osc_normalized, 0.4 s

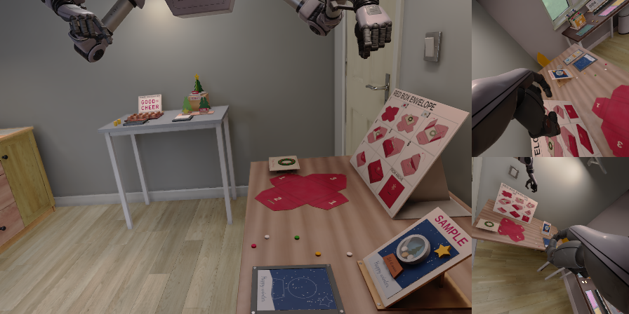R 460 -271 499, 8 15 -99, 50 85 17, 0, tips 33 78 95, 26 110 121, 5 40 64, -11 38 59, -27 36 55. L 525 510 389, 0 0 -100, -100 0 0, 17, tips 16 -24 109, 23 -69 110, 5 -44 74, -11 -40 66, -27 -38 60. Base. Camera 1445 236 456, -94 -11 -33, -8 99 -10

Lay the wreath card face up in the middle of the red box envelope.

[0.000, 0.000, 0.000, 0.000, 0.000, 0.000, 1.00, 0.000, 0.000, 0.000, 0.000, 0.000, 0.000, 0.000, 0.000, 0.000, 0.000, 0.000, 0.000, 0.000, 0.000, 0.000, 0.000, 0.000, 0.000, 0.000, 0.000, 0.000, 0.64, 0.000, 0.000, 0.000, 0.000, 0.000, 0.000, 0.000, 0.000, 0.000, 0.000, 0.000, 0.000, 0.000, 0.000, 0.000, 0.070, -0.155, 0.070]
